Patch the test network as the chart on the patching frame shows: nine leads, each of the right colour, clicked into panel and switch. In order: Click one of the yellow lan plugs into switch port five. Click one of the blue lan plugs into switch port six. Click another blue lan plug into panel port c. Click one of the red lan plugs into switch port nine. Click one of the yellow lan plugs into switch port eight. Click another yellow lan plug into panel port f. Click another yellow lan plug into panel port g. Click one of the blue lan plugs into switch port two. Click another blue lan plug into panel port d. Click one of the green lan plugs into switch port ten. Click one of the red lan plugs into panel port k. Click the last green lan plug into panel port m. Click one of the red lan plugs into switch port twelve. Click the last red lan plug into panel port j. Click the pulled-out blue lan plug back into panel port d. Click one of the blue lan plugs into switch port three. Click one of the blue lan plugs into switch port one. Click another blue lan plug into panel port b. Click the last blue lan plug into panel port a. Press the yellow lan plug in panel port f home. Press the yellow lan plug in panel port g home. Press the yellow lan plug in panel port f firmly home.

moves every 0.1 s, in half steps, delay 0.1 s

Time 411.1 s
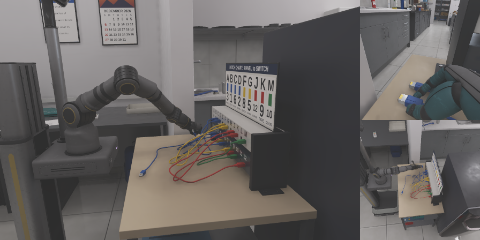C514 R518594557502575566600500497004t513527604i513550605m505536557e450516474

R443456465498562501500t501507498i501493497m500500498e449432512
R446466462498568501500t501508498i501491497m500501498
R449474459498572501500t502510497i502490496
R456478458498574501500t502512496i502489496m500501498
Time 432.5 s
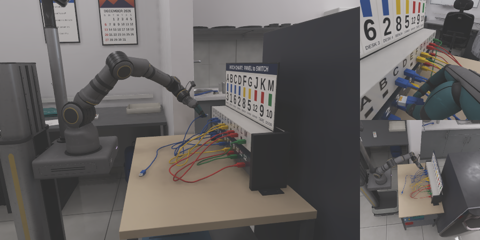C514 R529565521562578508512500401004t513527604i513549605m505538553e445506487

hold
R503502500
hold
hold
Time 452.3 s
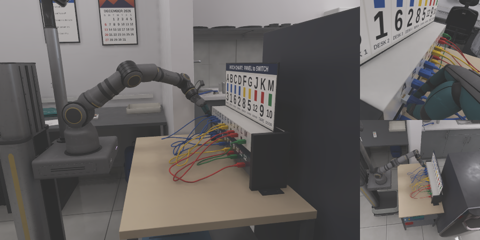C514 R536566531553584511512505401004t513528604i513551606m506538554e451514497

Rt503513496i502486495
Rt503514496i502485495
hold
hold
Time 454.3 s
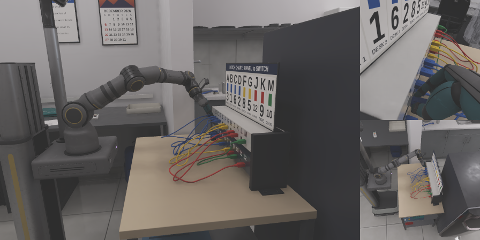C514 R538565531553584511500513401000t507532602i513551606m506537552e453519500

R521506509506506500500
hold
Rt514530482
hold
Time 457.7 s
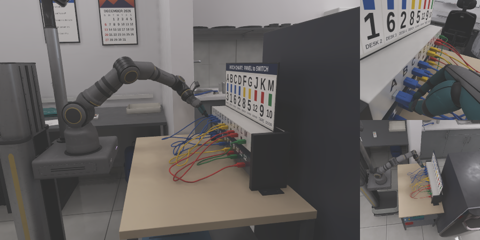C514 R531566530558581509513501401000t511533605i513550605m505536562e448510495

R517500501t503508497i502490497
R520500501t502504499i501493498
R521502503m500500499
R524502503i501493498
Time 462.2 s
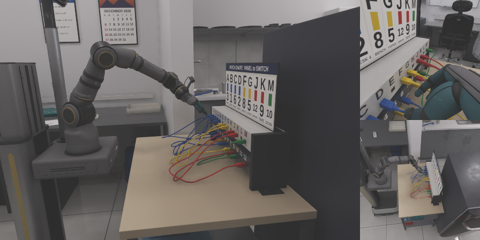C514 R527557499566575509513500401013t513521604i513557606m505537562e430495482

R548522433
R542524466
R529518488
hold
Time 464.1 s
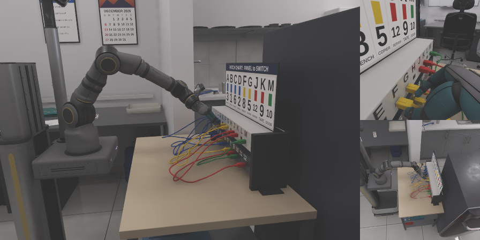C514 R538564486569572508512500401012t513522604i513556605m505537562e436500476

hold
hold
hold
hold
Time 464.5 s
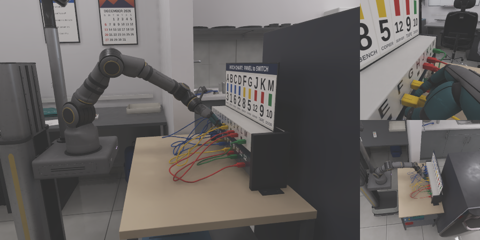C514 R540567486569572508512500401012t513522604i513556605m505537562e439502476

Rt500502500i499499500
R502502499t500504500i500497500
R502504496
R503504495t500504500i500497500
Rt500503500i500497500
R504502499506510500500t500501500i500497500
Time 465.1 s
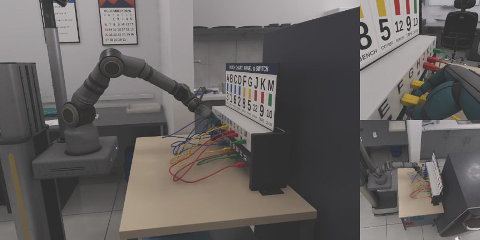C514 R541567486569572508512500401007t513526604i513553605m505537562e439503476

R505500503510522502500t500498500i500497500
R508500506511524501500i500496500
R509500508510522502500t501509498i501494498
R508500506510514502500t503524491i504480491m500500498
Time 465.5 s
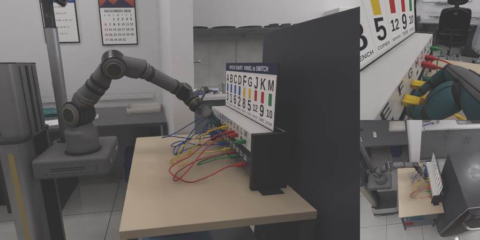C514 R541567486569572505504504400006t513525604i513551605m505537562e441504477

R510500505508512501500t505535482i507469481m500500497
R511500504508510501500t506536479i508466477
R513500502508508501500m500500497
Rt507534480
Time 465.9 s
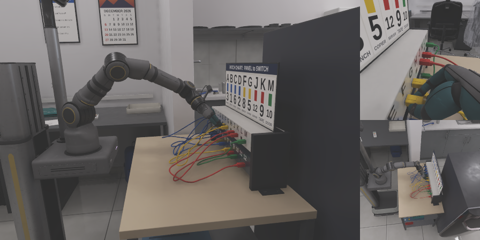C514 R542567486569572503496509400001t511530603i513550605m505537560e444506478

R510502502m500500497
Rt509534481
hold
Rm500500498
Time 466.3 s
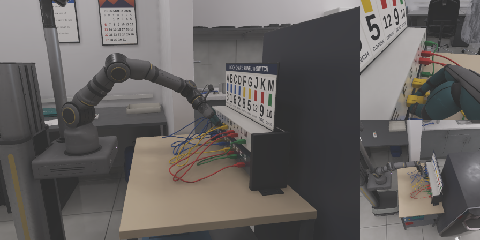C514 R543567486569572504493511401001t509530603i513550605m506537557e444507478

hold
Rt508527487i506472485
R504502502t503510497i502490496m500500501
R501500502t500499500i500501500
Rt500499500
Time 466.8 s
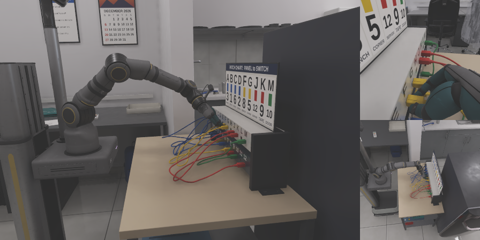C514 R543567487569572504493511401002t510530603i513551605m506537555e444507478

R503498500t500498500i500501500
R492484497497494500500t500498500i500501500
R481470490492486499500t501493500i500504500m500500501
R471462469487478498500t502494501i500505500m500500502
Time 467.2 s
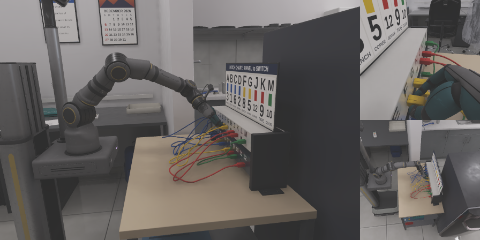C514 R543566487569572504495511401006t509527603i513554605m506537556e444507478

R470464450483472496500i500503500
R477476443485474497500t502498501m500500502
R485488449489480499500m500500504
R493498467493488501500m500499503
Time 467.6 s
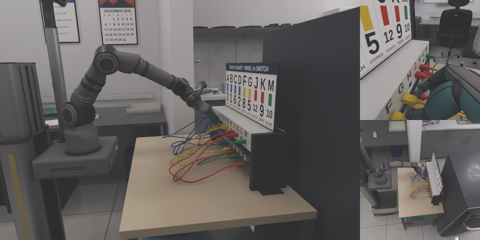C514 R538561480569571508509503400013t512522604i513558605m506537558e435500475

Rt501500500m500499503
Rm500500502
hold
R502498499
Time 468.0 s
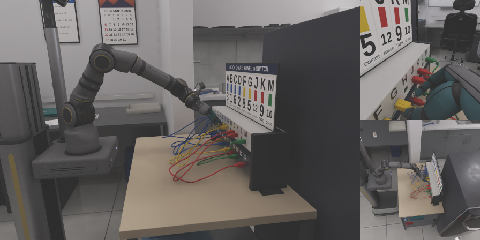C514 R538561477569572509512500401013t513522604i513558605m506536562e432498474

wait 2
R500500500t500506499i500495499m500500499
Rt500501500i500498500m499500500
Rt501507499i501493499m500500499
R502502499t500498500i500501500m500500501
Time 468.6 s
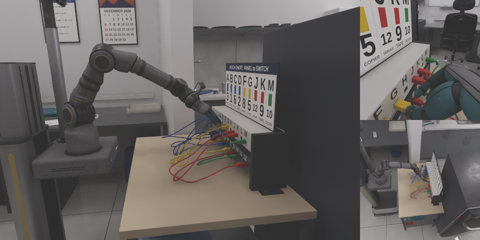C514 R538561477569572509512500401009t513524604i513555605m505536562e432498474

R507508499
R513516500
R517522501500502500500
R518526500
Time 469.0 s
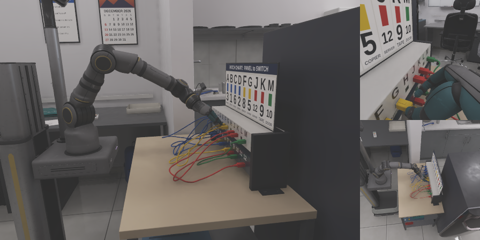C514 R539562477569572509513500401011t513523604i513556605m505537563e433499474

R518522500
R516520500
hold
hold
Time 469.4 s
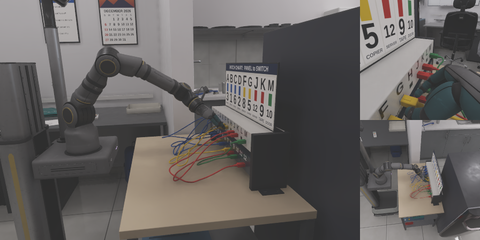C514 R542566477569572508512500401011t512523604i513556605m505537563e438502473

hold
hold
R502502499t500504500i499497500
R502504499
Rt500504500i500497500
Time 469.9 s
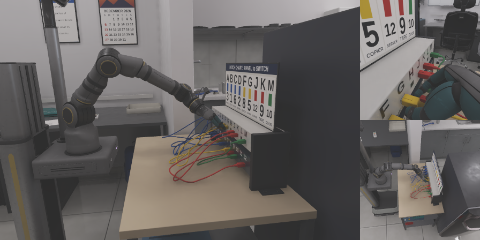C514 R542567477569572508512500401009t513524604i513555605m505537563e438502473

R500504497t500503500i500496500
R502502499503504500500t500503500
R504502502507512502500t500498500i500496500
R507502505511518501500t501506498i501494498m500500499
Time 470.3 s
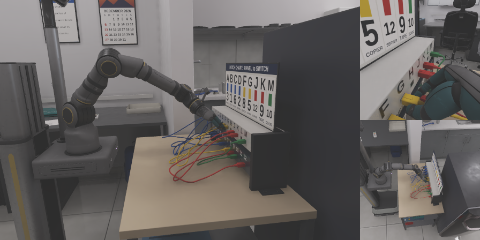C514 R542567477569572508510502400005t513526604i513551605m505537563e438503473

R510502505511518501500t503521492i504480491m500500497
R510500505511516501500t505534483i507470482
R511500504508512501500t506536479i508467478m500500497e516516497
R512500505508510501500m500500497
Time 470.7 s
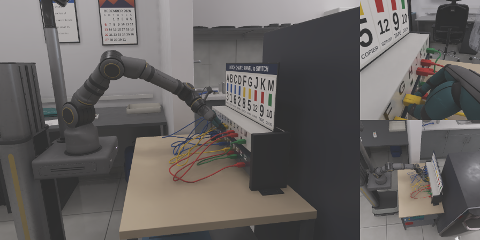C514 R543567477569572506501507400002t511529603i513549605m506537560e440504474

R515500505508508501500
R515500505508506501500t508534480i508466478m500500497
hold
hold
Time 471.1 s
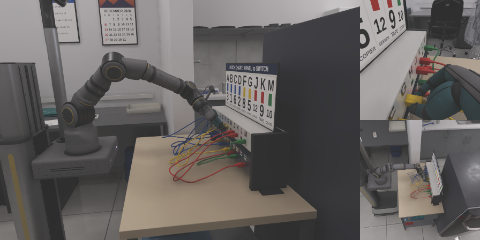C514 R543567478569572505496511401000t509530603i513550605m506537557e442506473

Rt510533481m500500498
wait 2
R505502503t506518493i504481492
R503502503t499500500i500499500m500500501
Rt500499500i500501500
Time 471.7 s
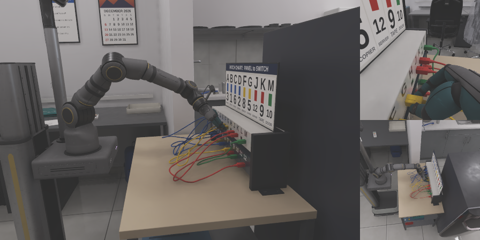C514 R543567478569572506496512401001t509530603i513551605m506537555e442506473

R501500502t500498500i500501500
R487488498t500498500i500501500
R461470491t500497500i500501500
R422444486499500498500t501494500i500504499m500500502
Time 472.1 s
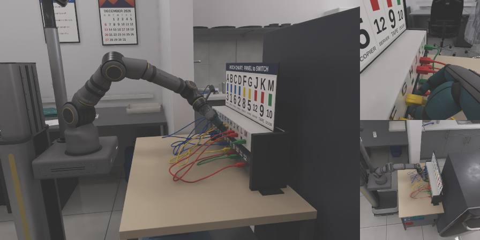C514 R542566478569572506496512401006t509527603i513554606m506537556e440504473

R388426480497500500500t503495501i500505499m500500504
R363418478496500501500t503496501i500503500m500500504
R354422478494500502500m499500504
R364434480493502501500
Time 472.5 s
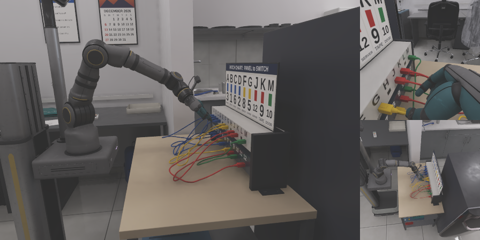C514 R526555475570571506497511401013t511522604i513558605m506537560e426494475

R381446484493502504500t501499500
R410460488494502502500m500500501
R437470491
R464480494
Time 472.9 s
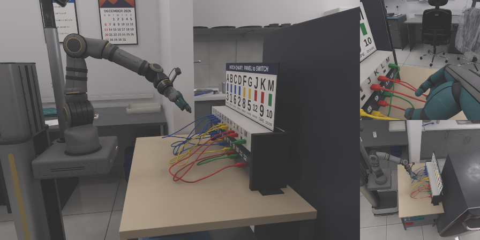C514 R508547473569572503496507400014t512521604i513558605m505537562e403486494

Rm500500501
hold
hold
hold
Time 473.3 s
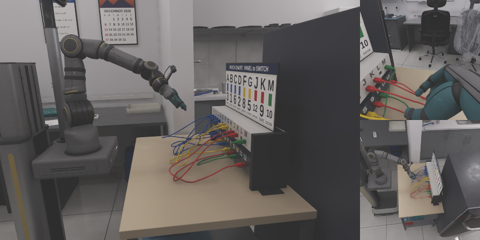C514 R504545472569572503496507400014t512521604i513558605m505536562e397486501

R515508505498498501500
R536518517496492501500
R566532533493486501500
R593540547492480499500
R612548554493480498500
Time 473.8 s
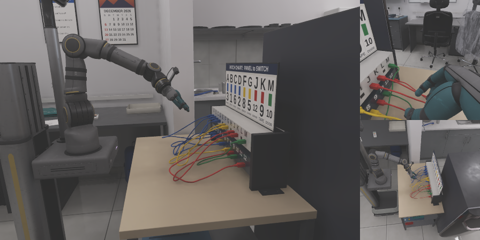C514 R510548476568573503500504400014t512521604i513558605m505536562e406486490

R618552551493480495500
R610554542495486497500
R593552531495490497500
R569542519
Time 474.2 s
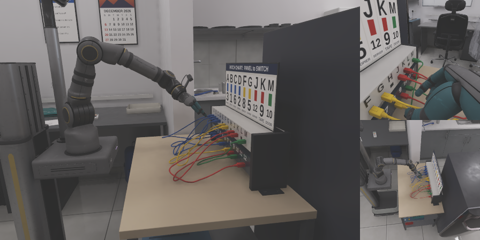C514 R526555482568573507509501400014t512521604i513558605m505536562e423492477

R549532511
R530518504
R515510503
hold
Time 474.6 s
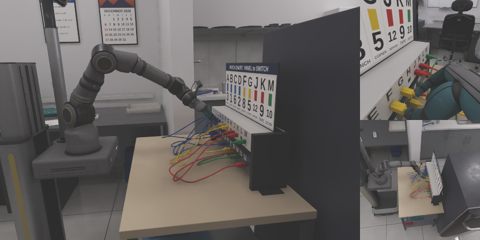C514 R535561485568572508511500401014t512521604i513558605m505536562e434499474

hold
hold
Rt500501500i500498500
Rt501505500i501494499m500500499
Rt500501501i500499500m500501500
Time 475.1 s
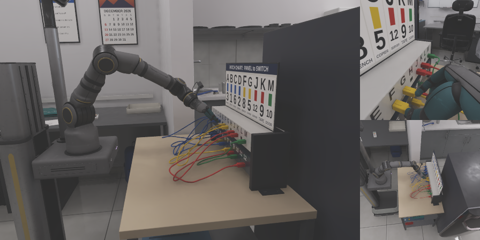C514 R536561485569572508512500401013t512522604i513557605m505536562e434499474

R499498498t501506499i501493499m500500499
Rt500499500i499502500m500500501
R499500498
R503502500
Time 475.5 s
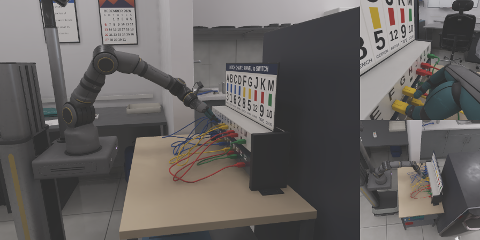C514 R536561485569572508512500401007t513526604i514553605m505537562e434499474

R508510501
R515516503e519518491
R520522501
R521524503
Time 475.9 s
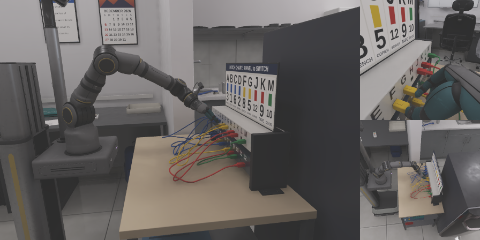C514 R537563485569572508512500401011t513523604i513556605m505537563e437501473

R520524501503500500500
R518520503
hold
R507506499
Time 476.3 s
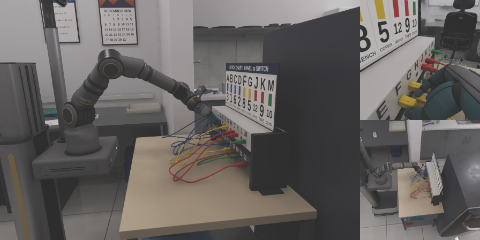C514 R540566486569572508512500401011t513523604i513556605m505537563e439504473

hold
R502502499i500500501
Ri500501501
hold
Rt500502500i500498500
R502502499t500504500i500494500
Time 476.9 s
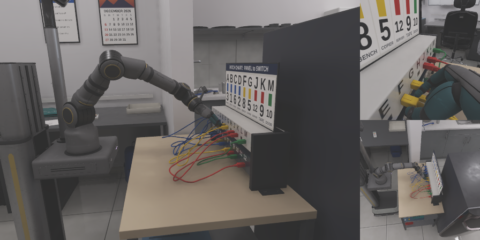C514 R541567486569572509512501401011t513523604i513556606m505537563e440505473

R504504499
Rt500504501i501494500
Rt500499500i501494500
R504502499503504500500t501513495i502485494m500500498
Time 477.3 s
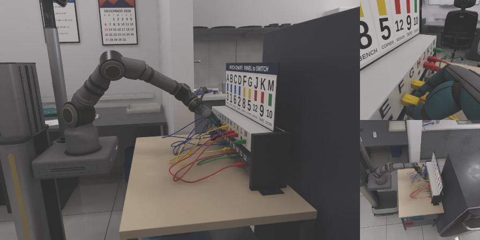C514 R541567486569572509512501401005t513526605i513550606m505537563e440505473

R507502502508508501500t503528487i505473485m500500497
R510500505510510502500t505538478i508465475
R511500504510510502500i508466476m500500497
R512500505508508501500
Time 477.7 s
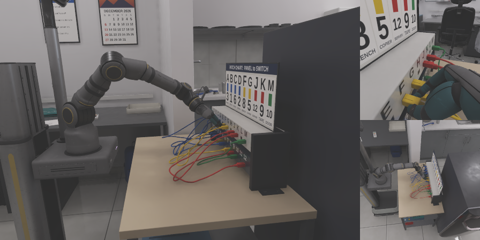C514 R542567486568572508508504400002t511528604i514548605m505537560e441506473

R514500504508508501500t507536479i508465476m500500497
R515500505508506501500t508535480
R518502506508506501500
R519502507508506501500t510535480m500500497
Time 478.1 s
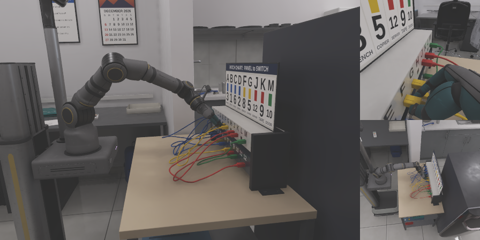C514 R542567486568573509502509400001t509529603i513548605m505537557e443507473

R522502507507506499500
R519502507506504500500t509535480
Rm500500498
R517504507
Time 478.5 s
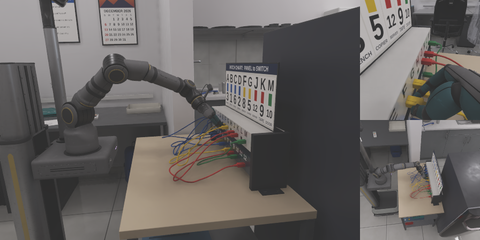C514 R543567486568573508499513401000t505530602i513548605m505537554e444508473

R515504505502500499500
hold
hold
R507506505t509526488i506471483m500501499
